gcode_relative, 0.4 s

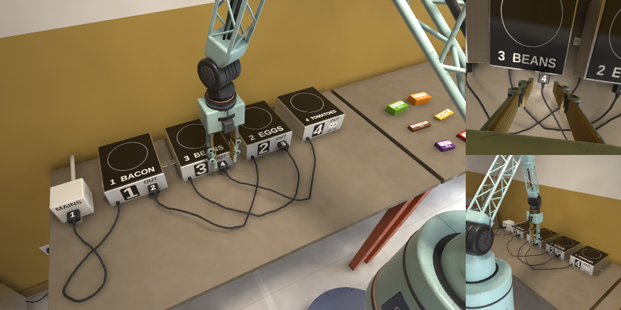R 325 -638 97, 1 -1 -100, -100 0 -1, 58. Base. Camera 549 -22 798, -27 -64 -72, -91 40 -2

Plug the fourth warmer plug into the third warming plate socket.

G91 G1 X-0.3 Y39.8 Z72.0 A0.0 B0.0 C0.0 S91.7
